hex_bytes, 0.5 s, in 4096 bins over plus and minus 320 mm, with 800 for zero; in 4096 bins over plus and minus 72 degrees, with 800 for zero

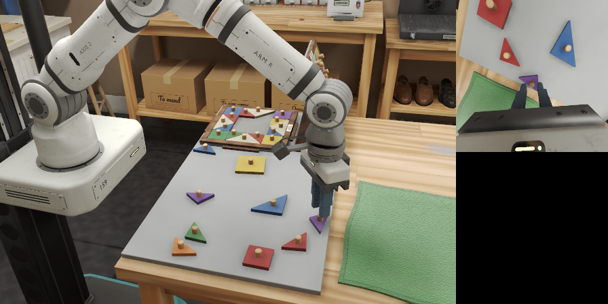R 159 549 682, 0 100 0, -28 0 96, 22. Base. Camera 1504, -2 52 85, 100 5 0

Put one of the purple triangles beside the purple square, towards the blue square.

80080082C7FC803810CD9800800800
